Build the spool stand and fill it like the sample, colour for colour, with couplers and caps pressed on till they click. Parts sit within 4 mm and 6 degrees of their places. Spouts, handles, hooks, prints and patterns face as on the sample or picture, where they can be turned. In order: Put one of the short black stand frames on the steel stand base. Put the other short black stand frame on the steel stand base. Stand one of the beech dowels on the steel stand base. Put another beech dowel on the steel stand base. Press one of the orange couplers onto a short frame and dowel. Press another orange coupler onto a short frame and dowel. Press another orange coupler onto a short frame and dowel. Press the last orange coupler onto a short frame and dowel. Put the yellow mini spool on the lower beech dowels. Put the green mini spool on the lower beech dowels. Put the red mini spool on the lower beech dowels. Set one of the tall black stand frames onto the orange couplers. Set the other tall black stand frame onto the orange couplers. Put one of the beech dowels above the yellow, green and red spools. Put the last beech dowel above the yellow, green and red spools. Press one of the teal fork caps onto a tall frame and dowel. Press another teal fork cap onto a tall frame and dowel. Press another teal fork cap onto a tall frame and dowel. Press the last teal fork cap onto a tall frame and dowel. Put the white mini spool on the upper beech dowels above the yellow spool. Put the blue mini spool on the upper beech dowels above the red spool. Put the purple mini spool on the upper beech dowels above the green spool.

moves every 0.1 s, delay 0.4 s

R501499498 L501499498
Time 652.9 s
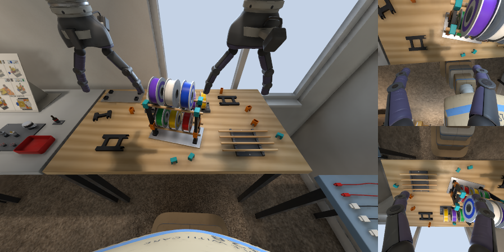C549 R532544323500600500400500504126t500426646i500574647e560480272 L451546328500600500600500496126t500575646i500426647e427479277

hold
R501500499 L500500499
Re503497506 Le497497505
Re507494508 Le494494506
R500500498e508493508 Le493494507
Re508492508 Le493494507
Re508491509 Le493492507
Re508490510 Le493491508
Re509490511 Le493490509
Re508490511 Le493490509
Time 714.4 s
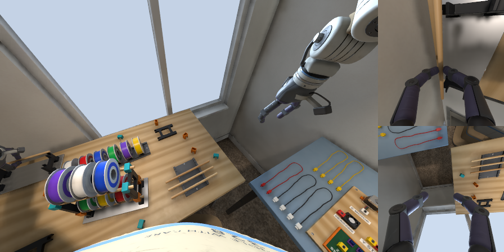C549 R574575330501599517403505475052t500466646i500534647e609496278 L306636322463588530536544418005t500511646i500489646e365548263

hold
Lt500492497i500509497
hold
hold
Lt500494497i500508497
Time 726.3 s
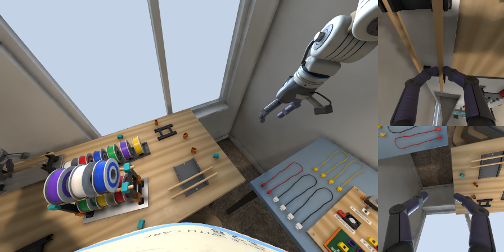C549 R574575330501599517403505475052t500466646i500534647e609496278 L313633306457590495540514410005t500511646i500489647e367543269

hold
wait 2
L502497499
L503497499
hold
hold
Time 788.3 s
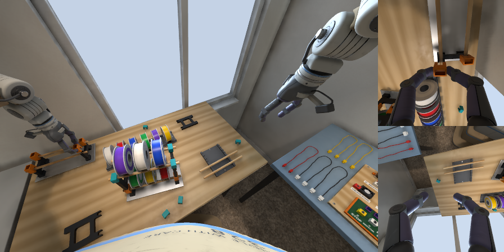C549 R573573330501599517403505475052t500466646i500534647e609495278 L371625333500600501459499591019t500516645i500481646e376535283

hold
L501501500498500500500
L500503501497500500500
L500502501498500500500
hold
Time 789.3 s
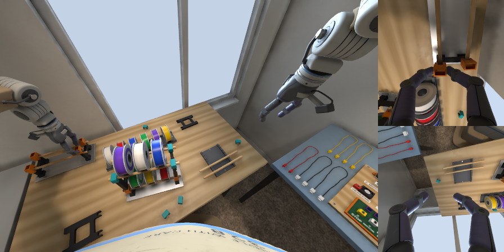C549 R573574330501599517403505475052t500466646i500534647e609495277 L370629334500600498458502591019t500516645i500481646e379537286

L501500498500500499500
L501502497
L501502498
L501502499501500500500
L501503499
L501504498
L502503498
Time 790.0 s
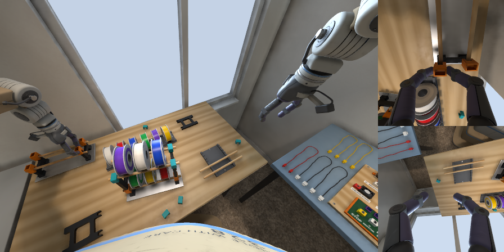C549 R573574330501599517403505475052t500466646i500534647e609495277 L370630334501600497458503591019t500516645i500481646e379538286

L502503499
L501503499
L501502498
hold
hold
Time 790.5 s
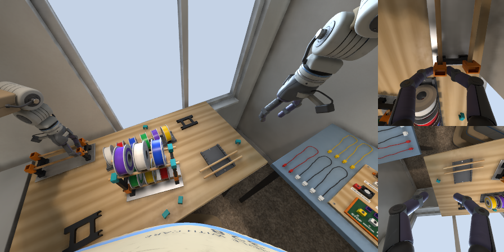C549 R573574330501599517403505475052t500466646i500534647e609495277 L371632334501600498458502591019t500516645i500481646e379539286

L501503498
L501508497
L501511496
L500512496t500467480i500548468
L500512496
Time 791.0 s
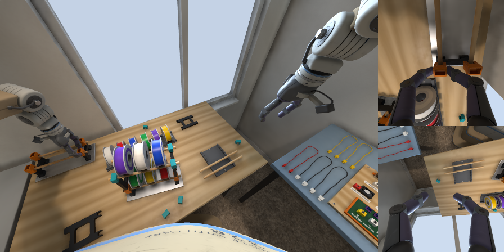C549 R573574330501599517403505475052t500466646i500534647e609495277 L370634334501600498458502591019t500516645i500481646e379540286

hold
hold
L499503497t500482492i500528488
L500497498t500500501i500501500
L500496498t500502500i500498500
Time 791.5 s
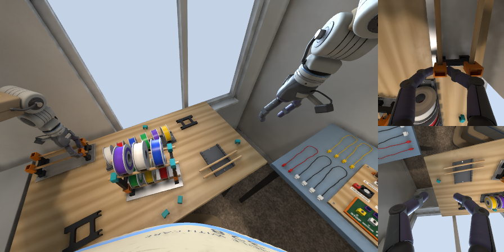C548 R573574330501599517403505475052t500466646i500534647e608495278 L370635334501600499458501591019t500516644i500481645e378541287

Lt500503500i500497500
L501498498t500510500i500491500
Lt500526500i500477500
L502494499t500534501i500469501
L502489499t500533501i500465500
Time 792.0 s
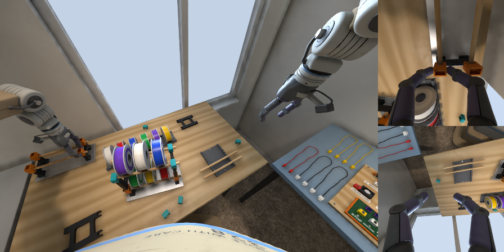C549 R573574330501599517403505475052t500466646i500534647e609495277 L371634334501600498458502591025t500519645i500478646e379540286

L502483499t500521500
L505478500t500516499
L513475504502500500500t500515498
L523477507503500499500t500509498
L534481509503499498500t500499500
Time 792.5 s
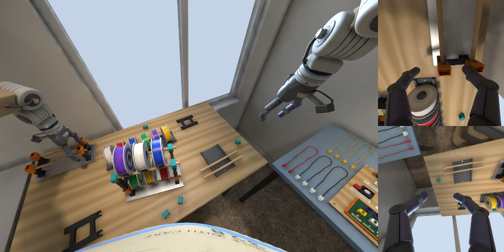C549 R573573330501599517403505475052t500466646i500534647e609495277 L371631333501600498458502591097t500555647i500442647e378539286

L541486511503499498500
L545490512504500498500
L546492512504500498500
L546494512503499498500t500499500
L548496512503499498500e516496516
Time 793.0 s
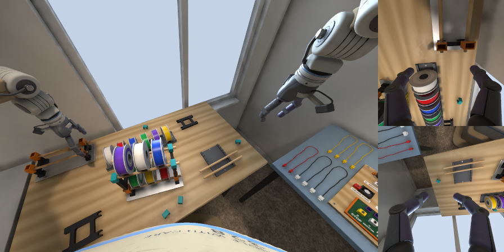C549 R573574330501599517403505475052t500466646i500534647e609495278 L385620338503600503457499590116t500567646i500435646e378533285

L546498511504500498500e517497515
L546498510504500498500e517502515
L548499510504500498500
L546499511503500498500
L546500511503500498500
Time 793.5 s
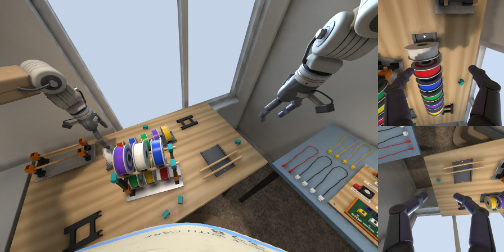C549 R573574330501599517403505475052t500466646i500534647e608495277 L408618345506599509456494590115t500566646i500435646e383532290

L546501510504499498500
L546503509504499498500
L546504510504500498500
L546505510504500498500
L544506510504499498500
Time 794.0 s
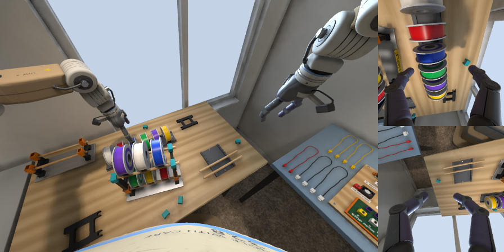C549 R573573330501599517403505475052t500466646i500534647e608495277 L436618352509598516455489589115t500566646i500435646e397534301

L539510510504499498500
L532512509504500498500
L523514506503500499500
L514513505
L508511503
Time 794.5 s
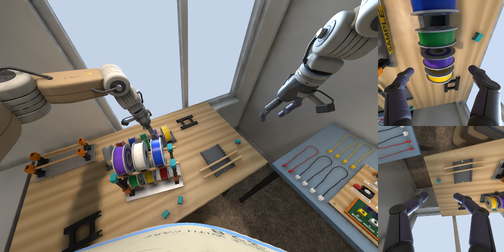C549 R573573330501599517403505475052t500466646i500534647e608495277 L459622358512597522454485588115t500566646i500435646e411538306

L503507501501500499500
L500504500
L499500499501500500500
hold
L499498499
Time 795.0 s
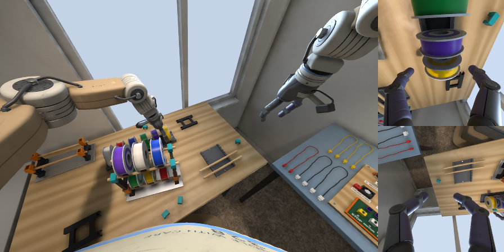C549 R573573330501599517403505475052t500466646i500534647e608495277 L469630362513596525454483587115t500566646i500435646e422544309

hold
L499499499t500495500i500505500
L500503500
L500508501i500505500
L501512502t500498500i500505500
L501515503i500505500
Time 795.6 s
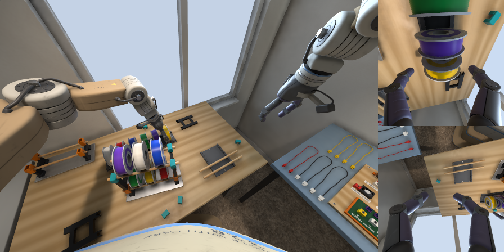C549 R573573330501599517403505475052t500466646i500534647e608495277 L469630362513596526454483587115t500566646i500435646e422544309

L500513503t500498500i500506500
L501510502t500497500i500506500
L500506500t500496500i500506500
L500502499i500506500
Lt500497500i500506500
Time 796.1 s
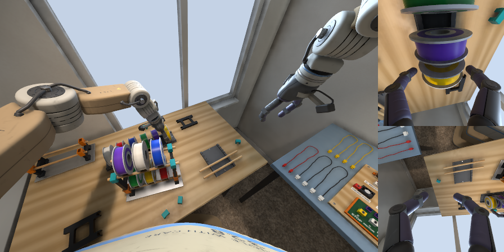C549 R573573330501599517403505475052t500466646i500534647e608495277 L469636364513596526454483587101t500560646i500442646e425548309

Lt500497500i500506500
Lt500496500i500506500
Lt500498500
Lt500491501i500514500
Lt500484500i500524498
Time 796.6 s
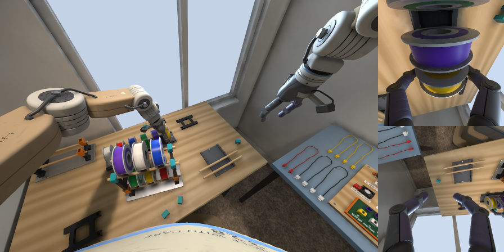C549 R573573330501599517403505475052t500466646i500534647e608495277 L470639365513596526454483587088t500555646i500451646e427550308

Lt500481500i500527497
Lt500479499i500529496
hold
hold
L498499498t500480499
hold
L498499498
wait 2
L499492499
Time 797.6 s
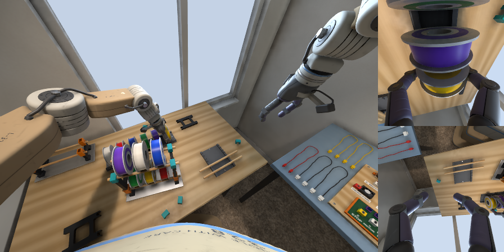C549 R573573330501599517403505475052t500466646i500534647e608495277 L469639364513596526454483587082t500552646i500454646e427550308

L499484499
L499471503501500499500e498482502
L497459506501500498500e496474502
L492450511501499497500
L485446513502499497500
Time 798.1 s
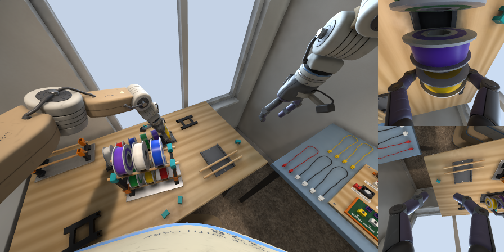C549 R573573330501599517403505475052t500466646i500534647e608495277 L469638364513596526454483587082t500552646i500454647e426549308

L472453508502500497500
L459465500
L448478490500501499500
L441489482500501500500
L440497478
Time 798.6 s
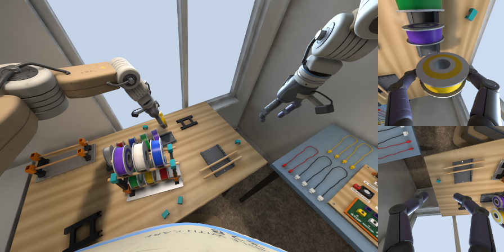C549 R573574330501599517403505475052t500466646i500534647e608495277 L462613370517594529452482586082t500552646i500454647e417534308

L439500477500501501500
L441501477499501501500
L441502476499501501500
L441503476499501501500
L443503476499501501500e474500471
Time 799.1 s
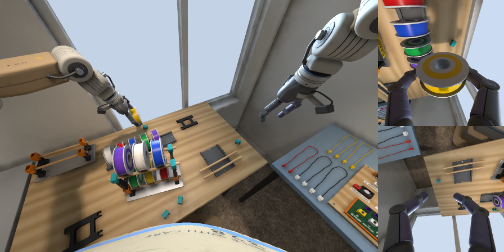C549 R573574330501599517403505475052t500466646i500534647e609495277 L435607363518594530453482586082t500552646i500454647e396531299

L442503476
L442503476499501502500
L443503477
L442503476
L442504476499500501500
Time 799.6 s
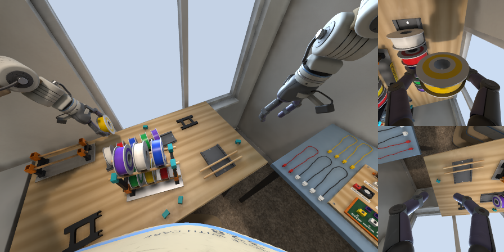C549 R573573330501599517403505475052t500466646i500534647e609495277 L401609351518594528455482588082t500552646i500454647e375532282

L442505476499501502500
L444506477
L447509478
L457514482500501502500
L471517487
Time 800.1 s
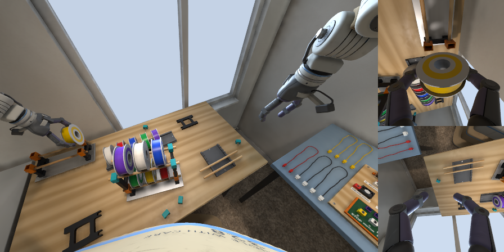C549 R573573330501599517403505475052t500466646i500534647e609495278 L369612339517595526457483588082t500552646i500454647e367534268

L483516492
L494513496
L499506498
hold
hold
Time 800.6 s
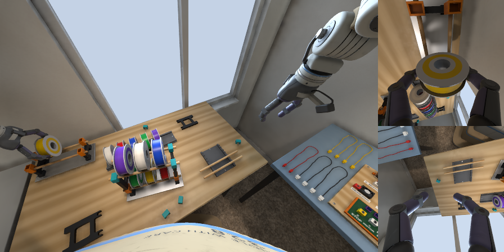C549 R574573330501599517403505475052t500466646i500534647e609495278 L345620330516595526458483589082t500552646i500454647e367538268

hold
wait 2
L504497499
hold
hold
L503500499499500500500
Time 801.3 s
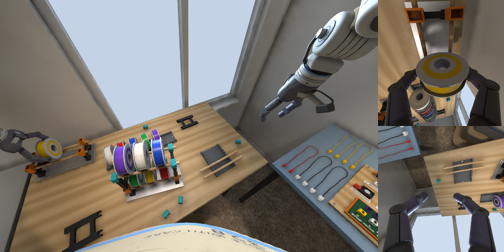C549 R574573330501599517403505475052t500466646i500534647e609495277 L344623329515595526458482589082t500552646i500454647e367539269

L505503499
L504504499
L502504499
L502502499
L502500499
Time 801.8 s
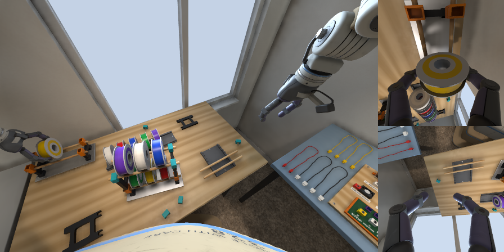C549 R574573330501599517403505475052t500466646i500534647e609495278 L345624330515596525458483589082t500552646i500454647e367540270

hold
hold
L501499499t500485500i500522498
Lt500495500i500508500
Lt500501500i500499500
